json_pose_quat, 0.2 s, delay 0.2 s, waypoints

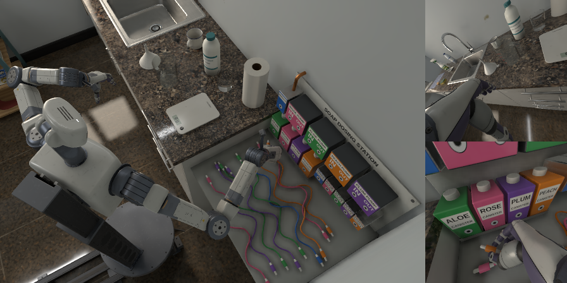R 595 -538 39, 53 39 -75, 40 -90 -19, 4, tips 16 32 125, 16 58 126, 6 44 65, -10 41 58, -21 40 53. L 400 200 271, 0 0 -100, -100 0 0, 96, tips 15 12 123, 21 -106 124, 4 -106 125, -13 -107 122, -28 -104 102. Base. Camera -152 -688 1375, 42 26 -87, 47 -88 -4
{"right": {"position": [0.595, -0.538, 0.039], "rotation": [0.157, -0.921, -0.163, -0.317], "gripper": 0.004, "thumb": [0.016, 0.032, 0.125], "index": [0.016, 0.058, 0.126], "middle": [0.006, 0.044, 0.065], "ring": [-0.010, 0.041, 0.058], "little": [-0.021, 0.040, 0.053]}, "left": {"position": [0.400, 0.200, 0.271], "rotation": [0.001, 0.708, -0.707, 0.000], "gripper": 0.096, "thumb": [0.015, 0.012, 0.123], "index": [0.021, -0.106, 0.124], "middle": [0.004, -0.106, 0.125], "ring": [-0.013, -0.107, 0.122], "little": [-0.028, -0.104, 0.102]}, "base": [0.000, 0.000, 0.000]}

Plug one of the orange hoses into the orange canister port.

{"right": {"position": [0.568, -0.567, 0.038], "rotation": [0.154, -0.931, -0.041, -0.329], "gripper": 0.000, "thumb": [0.018, 0.043, 0.122], "index": [0.017, 0.048, 0.122], "middle": [0.006, 0.044, 0.064], "ring": [-0.010, 0.042, 0.057], "little": [-0.021, 0.041, 0.052]}, "left": {"position": [0.401, 0.200, 0.272]}}
